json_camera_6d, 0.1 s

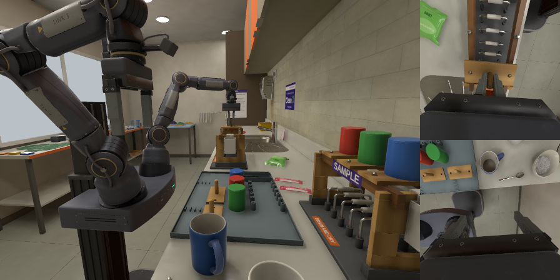R -155 -31 410, 3 98 18, -13 18 -97, 110. L 134 -110 1243, 2 98 18, -99 0 13, 13. Base. Camera 341, -3 -98 -18
{"right": {"position": [-0.155, -0.031, 0.410], "rotation": [0.991, -0.004, -0.135, -0.132, 0.179, -0.975], "gripper": 0.110}, "left": {"position": [0.134, -0.110, 1.243], "rotation": [-0.130, 0.177, -0.976, -0.991, -0.001, 0.132], "gripper": 0.013}, "base": [0.000, 0.000, 0.000]}

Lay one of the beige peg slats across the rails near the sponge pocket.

{"right": {"position": [-0.156, -0.031, 0.410], "rotation": [0.991, -0.004, -0.135, -0.132, 0.179, -0.975], "gripper": 0.110}, "left": {"position": [0.134, -0.104, 1.243], "rotation": [-0.130, 0.177, -0.976, -0.991, -0.001, 0.132], "gripper": 0.027}, "base": [0.000, 0.000, 0.000]}
